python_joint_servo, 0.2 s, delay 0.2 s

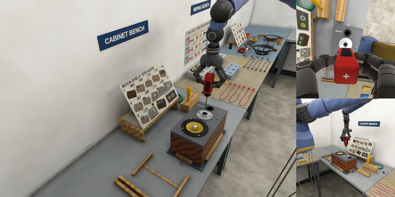R joints 120 51 -120 134 -73 10 -4, 556 -265 383, -1 1 -100, -100 10 1, 35, tips 0 -29 158, 15 29 160, -15 29 160. Torso joints 900. Base. Camera 437 629 890, 40 -73 -56, -90 -44 -6
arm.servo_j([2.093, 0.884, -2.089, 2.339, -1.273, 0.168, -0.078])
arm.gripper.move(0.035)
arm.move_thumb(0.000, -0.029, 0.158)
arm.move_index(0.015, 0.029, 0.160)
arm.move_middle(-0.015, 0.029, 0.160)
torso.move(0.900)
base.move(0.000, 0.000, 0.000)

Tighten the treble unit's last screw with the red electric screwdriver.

arm.servo_j([2.057, 0.884, -2.104, 2.416, -1.249, 0.100, -0.008])
arm.gripper.move(0.020)
arm.move_thumb(0.000, -0.009, 0.148)
arm.move_index(0.015, 0.013, 0.153)
arm.move_middle(-0.015, 0.013, 0.153)
